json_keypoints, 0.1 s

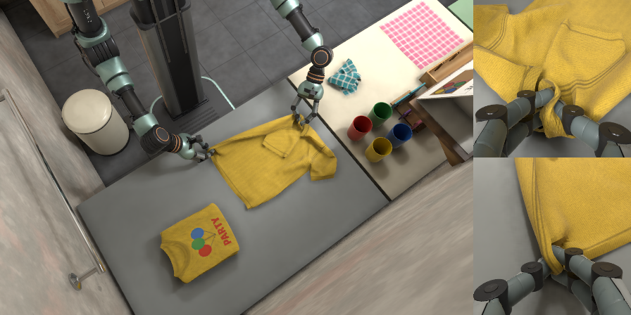R 392 -132 29, 24 59 -77, 93 -38 -1, 0, tips 0 -6 146, 12 3 147, -12 6 148. L 480 215 28, 43 -56 -71, -79 -61 1, 0, tips 0 6 144, 12 -6 146, -12 -8 147. Base. Camera 801 -300 1197, -27 19 -94, 56 83 1
{"right": {"points": [363.2, -203.0, 121.1, 382.4, -127.9, 29.0, 401.0, -135.4, 28.9], "thumb": [0.0, -6.0, 145.6], "index": [11.5, 3.2, 147.3], "middle": [-11.5, 5.6, 148.1]}, "left": {"points": [427.8, 282.2, 112.3, 471.8, 208.8, 27.6, 487.5, 221.1, 27.5], "thumb": [0.0, 5.7, 144.0], "index": [11.5, -6.1, 146.3], "middle": [-11.5, -8.4, 146.7]}, "base": [0.0, 0.0, 0.000]}

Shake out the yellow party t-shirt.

{"right": {"points": [362.9, -203.2, 121.0, 382.1, -128.1, 28.8, 400.6, -135.6, 28.7], "thumb": [0.0, 21.3, 127.6], "index": [11.5, -19.7, 133.7], "middle": [-11.5, -19.1, 133.5]}, "left": {"points": [427.8, 282.5, 112.3, 454.8, 195.9, 27.7, 504.3, 234.4, 27.3], "thumb": [0.0, 32.9, 145.5], "index": [11.5, -32.0, 146.8], "middle": [-11.5, -31.2, 146.6]}, "base": [0.2, 0.0, 0.000]}
